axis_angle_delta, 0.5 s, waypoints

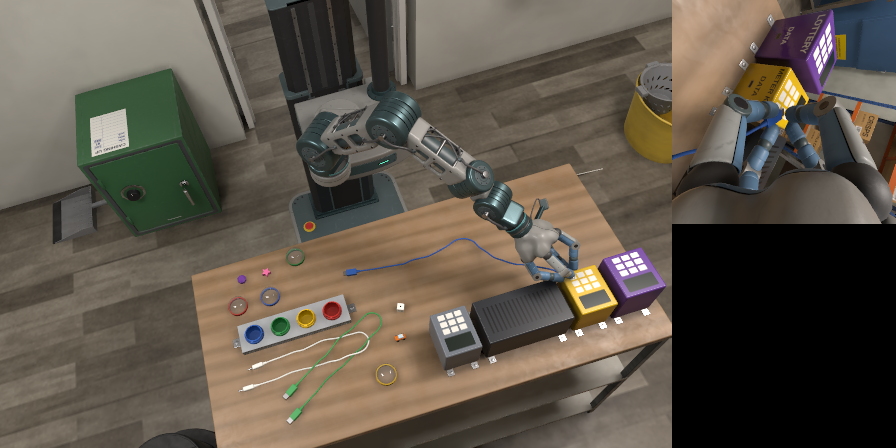R 670 393 915, 54 55 -63, 82 -17 55, 19, tips 0 -22 157, 16 0 154, 0 16 154, -22 0 156. Base. Camera 1169 -155 2186, -53 4 -84, 26 96 -12

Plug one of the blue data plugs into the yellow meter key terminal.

position: 0.0 0.0 -0.5; rotation: 0.59 -0.33 -0.74 0.2; gripper: 2.1; thumb: 0.0 0.2 -0.1; index: 0.4 0.0 0.2; middle: 0.0 0.4 0.2; ring: 0.3 -0.1 -0.1
base: 0.0 0.0 0.0
